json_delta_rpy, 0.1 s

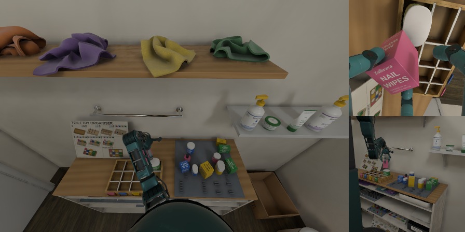R 463 240 202, -3 4 -100, -98 22 3, 70, tips 0 -43 153, 42 24 153, -33 19 152. Base. Head 8 44. Camera 112 12 884, 71 10 -69, 14 -99 0

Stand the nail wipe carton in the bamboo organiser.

{"arm": {"position": {"x": -6.3, "y": 27.1, "z": -4.6}, "rotation": {"roll": 1.0, "pitch": 0.0, "yaw": 7.7}, "grip": 0.37}}
